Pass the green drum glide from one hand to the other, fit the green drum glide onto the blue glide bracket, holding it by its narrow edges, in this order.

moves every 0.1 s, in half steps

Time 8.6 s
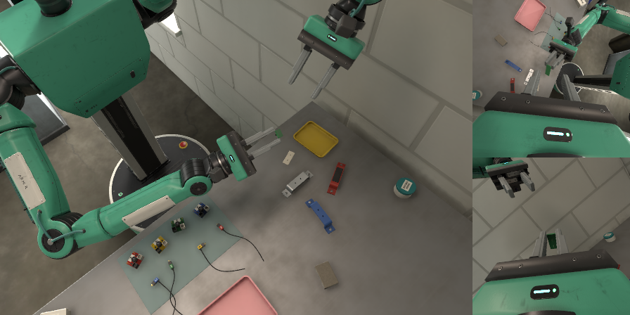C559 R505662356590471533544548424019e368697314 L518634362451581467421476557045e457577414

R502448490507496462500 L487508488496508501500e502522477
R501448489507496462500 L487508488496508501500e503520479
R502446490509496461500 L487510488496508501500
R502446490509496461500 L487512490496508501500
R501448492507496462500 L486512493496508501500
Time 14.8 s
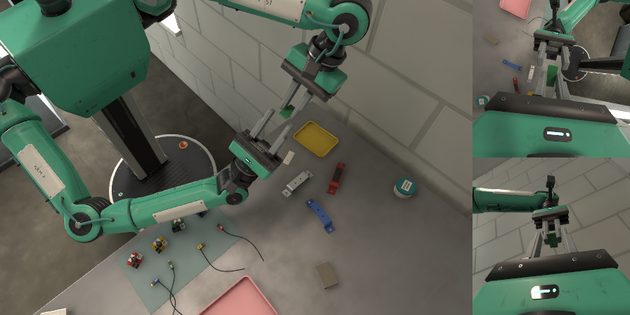C559 R506641351555423532570522432040e385693322 L511643356458589485430478568019e449583404

R463546482 L506498500499506498500
R452562475 L513514497496518495500
R448570470 L518534493495528494500
R446572470 L518548490493534492500
R452564475 L515552490494536490500
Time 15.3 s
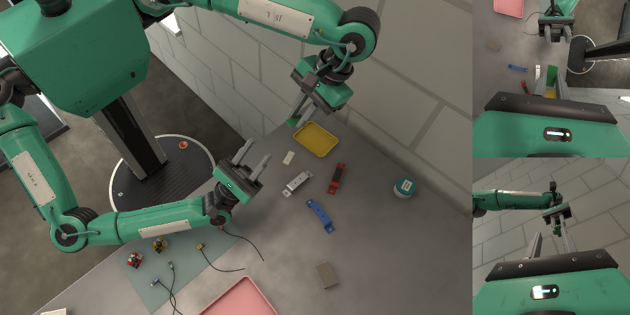C559 R493659343555423531570522432040e372701319 L515650354459591491446484582019e454588403

R460552481 L512554490494538490500e518542474
R472530489 L511554491494538490500e513546473
R488514495 L511554491492538491500e516544476
R497502500 L513554491492536491500e518540482
L515554493495536491500e517538483
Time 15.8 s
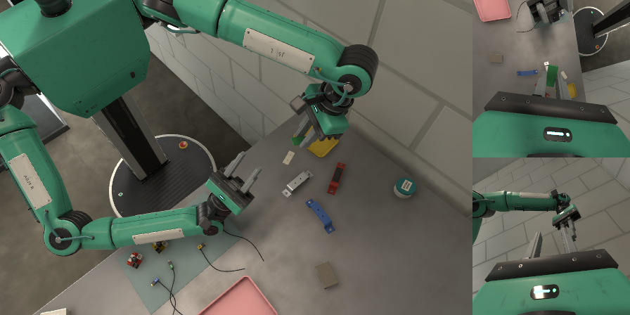C559 R489665341555422532570522432040e366704318 L519665351465594498476493597019e456597397

L512556492495538491500e510548475
L509554489492538491500e505548475
L509556489492536491500
L511552491494536490500
L511554491494536490500
